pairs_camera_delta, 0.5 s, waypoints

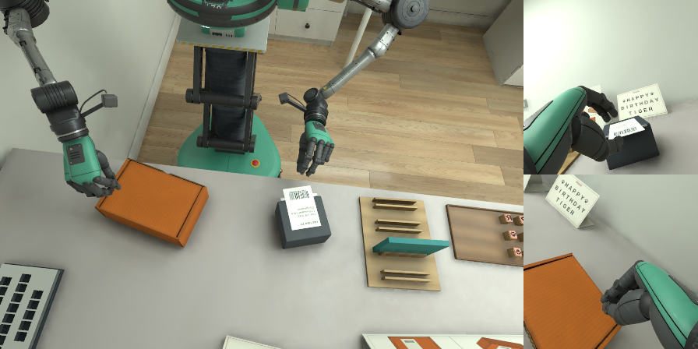R -345 26 736, 17 49 85, 17 84 -52, 0, tips 14 40 124, 22 48 125, 4 49 125, -13 51 122, -28 53 109. L 109 -15 834, -30 95 9, -24 -17 96, 31, tips 15 -24 124, 24 -70 125, 6 -70 125, -10 -40 66, -22 -39 60. Base. Camera 1689, 6 -45 -89

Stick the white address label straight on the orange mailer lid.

R: position x=+0 y=+0 z=+0 grip=+1 thumb thumb_x=+0 thumb_y=+4 thumb_z=-1 index index_x=+0 index_y=+1 index_z=+0 middle middle_x=+0 middle_y=+0 middle_z=+0 ring ring_x=+0 ring_y=+0 ring_z=+0 little little_x=+0 little_y=+0 little_z=+0 | L: position x=-2 y=+17 z=+22 rotation rx=-10.3 ry=+1.6 rz=-0.8 grip=+1 thumb thumb_x=+0 thumb_y=+0 thumb_z=+0 index index_x=+0 index_y=+0 index_z=+0 middle middle_x=+0 middle_y=+0 middle_z=+0 ring ring_x=+0 ring_y=+0 ring_z=+0 little little_x=+0 little_y=+0 little_z=+0 | base forward=+0 left=+0 turn_left=+0.0
